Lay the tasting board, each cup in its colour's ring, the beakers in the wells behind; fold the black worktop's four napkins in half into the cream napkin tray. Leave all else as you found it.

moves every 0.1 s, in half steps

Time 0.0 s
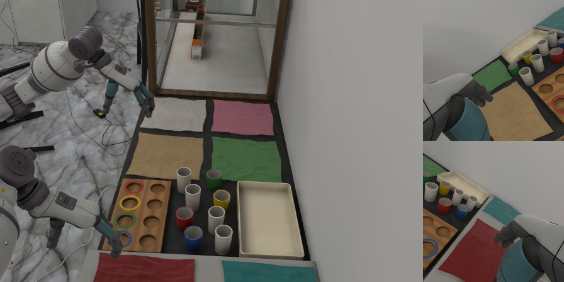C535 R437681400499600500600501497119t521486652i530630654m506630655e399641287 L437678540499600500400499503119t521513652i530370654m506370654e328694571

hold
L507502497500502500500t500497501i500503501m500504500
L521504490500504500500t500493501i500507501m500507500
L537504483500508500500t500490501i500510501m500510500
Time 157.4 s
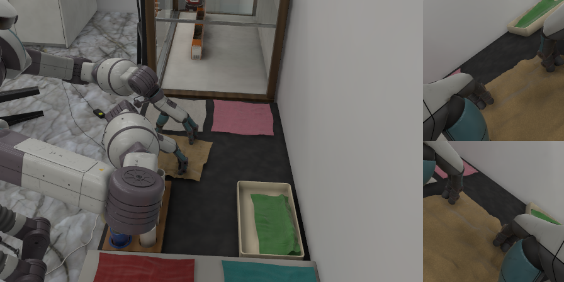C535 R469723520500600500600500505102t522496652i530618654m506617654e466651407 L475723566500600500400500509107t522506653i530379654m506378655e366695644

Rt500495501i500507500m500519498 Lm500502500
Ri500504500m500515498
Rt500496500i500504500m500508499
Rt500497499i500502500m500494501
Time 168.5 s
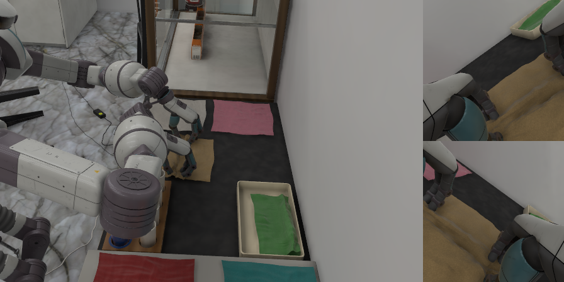C535 R481723517502600500600498505023t522535652i529577654m506580654e464649403 L485723565502600500400502509019t522462652i529424654m506421654e372697640

Rt500505499i500497499m500497499 Lm500502499
Rt500506499m500497499 Lt500499500m500501500
Rt500504500m500498500 Lt499501501
Rt500502500 Lt499502501i500499500
Rt500501500i500500501 Lt499502501
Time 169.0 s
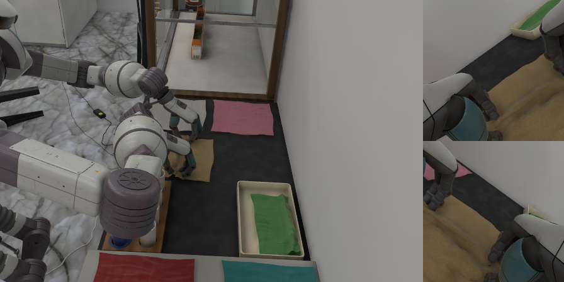C535 R481723517502600500600498505018t522538652i529575653m506577654e464649403 L485723565502600500400502509017t522461652i529424654m506422654e372697640

Rt500499500 Li500500501
Lt500503501i500500501m500500501
hold
Lm500501501
Rt500499500i501501500 Lt500502500
Li500501500m500501500
Rt500498501
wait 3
R498500500 L498500500
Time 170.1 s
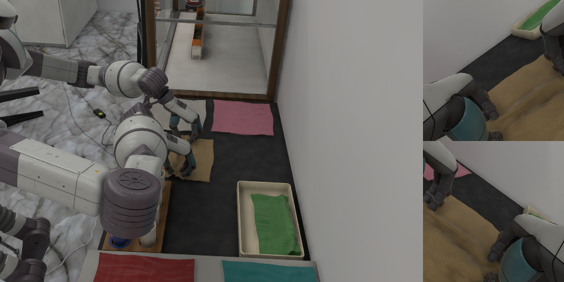C535 R481723517502600500600498505019t522537653i530576654m506577654e464648403 L485723565502600500400502509019t522463652i529423655m506423655e372697640

R498496500 L498494500
R498492500 L498490500
R500490500 L500490500
L500494500i500496500m500497500
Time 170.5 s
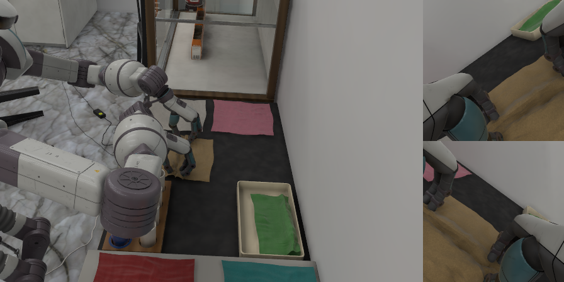C535 R481721517502600500600498505021t522535653i530576654m506577654e464648403 L484721565502600500400502509019t522463653i529424655m506423655e372697640

R500498500i500505501m500504501 Lt500501501i500495500m500496500
hold
hold
R500498500 L500498500t500501500i500499500m500499500
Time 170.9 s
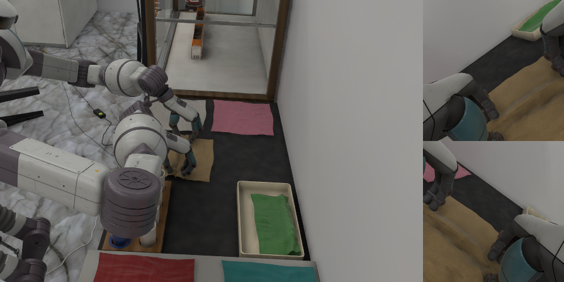C535 R481721517502600500600498505025t522535653i530580655m506580655e464648403 L484721565502600500400502509025t522464653i529419655m506419655e373697640

R500496500t500496500i500504500m500504500 L500496500t500505500i500496500m500496500
R500496500t500493500i500508500m500508500 L500496500t500508500i500492500m500492500
R500498500t500490500i500510500m500510500 Lt500510500i500490500m500490500
Rt500489500i500511500m500511500 Lt500511500i500489500m500489500
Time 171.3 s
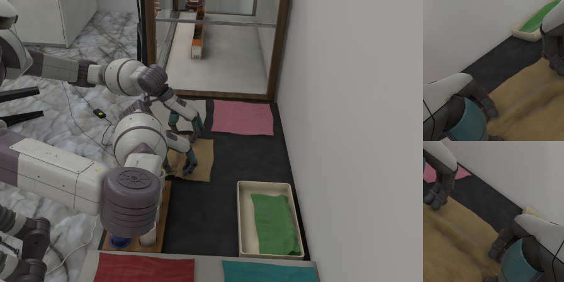C535 R481720517502600500600498505039t522529653i530588655m506588655e464648403 L484720565502600500400502509040t521472653i529412655m506412655e373696640

Rt500489500i500511500m500511500 Lt500511500i500489500m500489500
Rt500489500i500511500m500511500 Lt500511500i500490500m500490500
Rt500492500 Li500493500
hold
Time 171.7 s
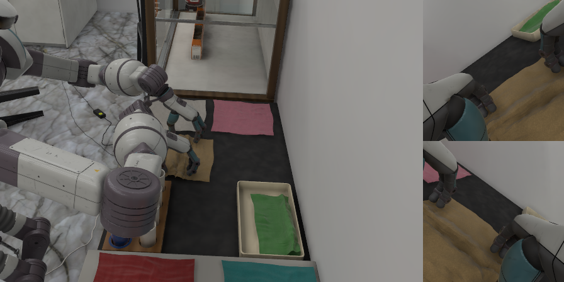C535 R481720517502600500600498505065t521515653i530601655m506601655e464648403 L484720565502600500400502509065t521485654i530399655m506399655e373696640

hold
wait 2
R500502500 L500502500
R500504500 L500504500
R500504500 L500504500
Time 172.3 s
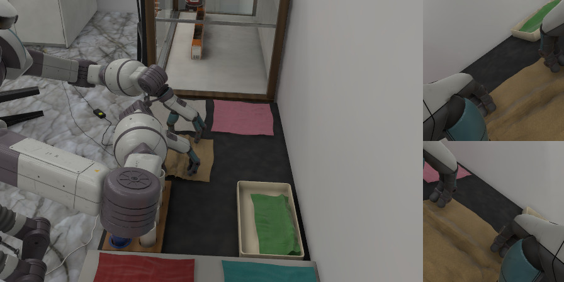C535 R481721517502600500600498505068t521514653i530602655m506602655e464648403 L484721565502600500400502509068t521486653i530398655m506398655e373697640

R500504500 L500504500
R500506500 L500506500
R500506500 L500508500e499496504
R500506500 L500508500
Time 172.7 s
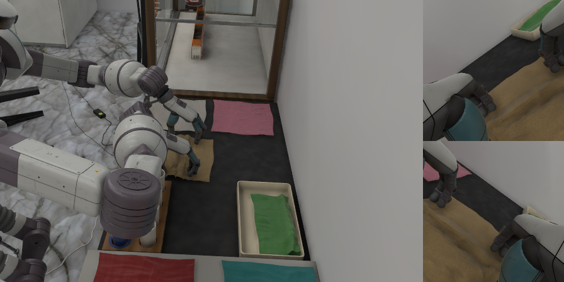C535 R481722517502600500600498505068t521514653i530602655m506602655e464649403 L484722565502600500400502510068t521486653i530398655m506398655e372696640

R500506500 L500506500
R500506500 L500506500
R500504500
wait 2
Rt500506500i499497500m500496500 Lt500494500i500503500m500504500
